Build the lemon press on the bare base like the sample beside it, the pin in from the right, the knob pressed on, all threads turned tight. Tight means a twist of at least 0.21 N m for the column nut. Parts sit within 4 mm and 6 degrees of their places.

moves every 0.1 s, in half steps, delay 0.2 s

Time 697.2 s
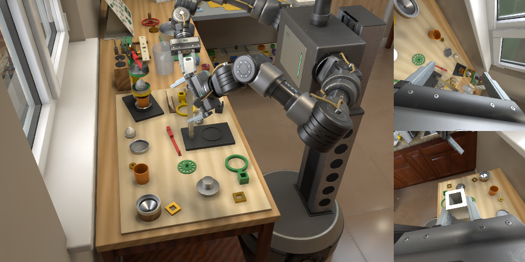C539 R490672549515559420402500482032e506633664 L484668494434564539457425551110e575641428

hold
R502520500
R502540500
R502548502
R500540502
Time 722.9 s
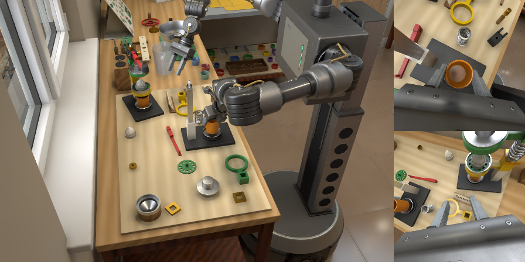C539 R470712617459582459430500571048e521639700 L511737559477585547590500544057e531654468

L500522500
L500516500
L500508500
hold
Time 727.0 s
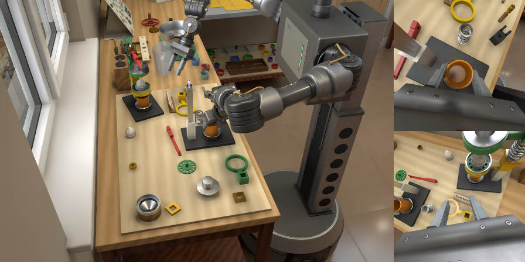C539 R470713617459582459430500571048e521639700 L511742558477584549590500544057e532658467

hold
hold
R514518509499512504496 L502500500500500500515
R528542521498524510500
R538574533494544517500
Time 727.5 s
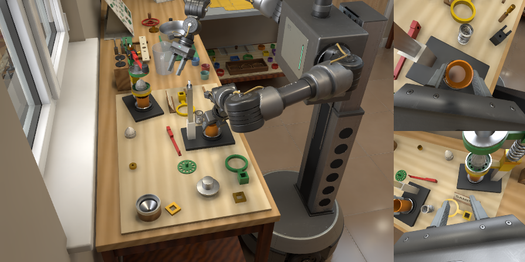C539 R470712617459582459430500571048e521639700 L511742558477584549590500544057e532658467

R537590537489556522500 L500494498
R533598534486558526500 L502472492
R522590528486550526500e509608504 L506448481
R514570520490536518500e517594508 L517430451497494497500
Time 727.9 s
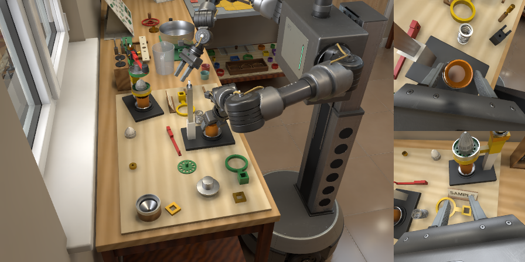C539 R476725622442575470451498587044e522649703 L511741558477584549590500544072e532658467

R505546513495522511500 L529428418494488492500
R499520506 L536440387492482488500
L538460369491478486500e577440413
L541474357488474483500
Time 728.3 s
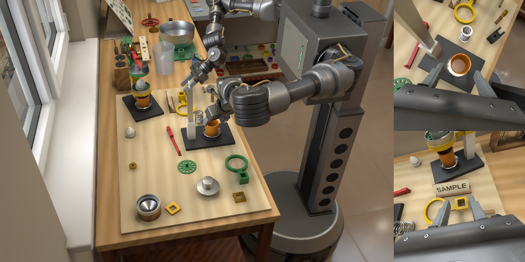C539 R479740627426565482477500597044e525667704 L514729549476586546588499547072e536646459

L541482356486470482500
R500500500 L541488357485468484500
L541492356485468484500e598480430
L541496356485468486500e598484438
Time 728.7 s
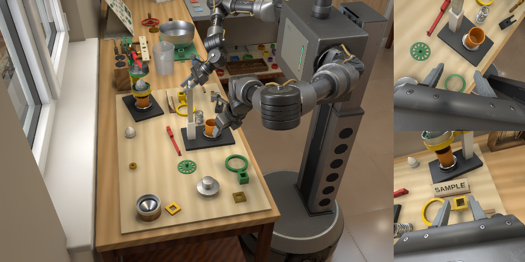C539 R479741627425565483478499597044e525669704 L522723522478591536579494562072e553637442

L540498353485466486500e598492446
L539500355484468488500
L541500356484470488500
L539502365486474491500
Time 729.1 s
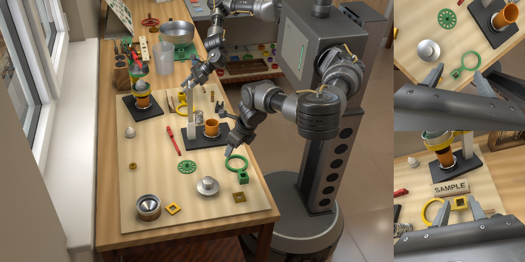C539 R479741627425564483477499597044e526669704 L531721490481596521560495580072e579635426

L533504380489478493500
L525504409491484496500
L518502440
L509500471496496499500
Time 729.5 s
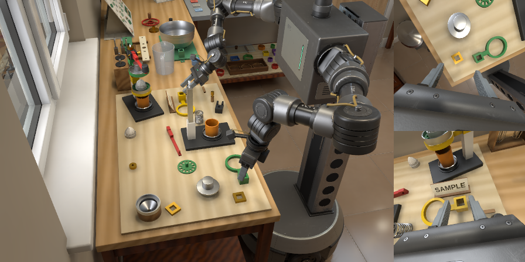C539 R479741627425564483477499597044e526669705 L537721467483598511547498588072e593638421

hold
hold
hold
R488524497
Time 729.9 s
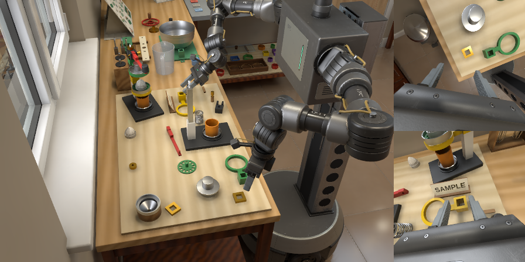C539 R479741627425564483477499597044e526669704 L539721459484598508543500590072e599640419

R479548495498502502500
R477554495
R482540498 L498500500
R490522498
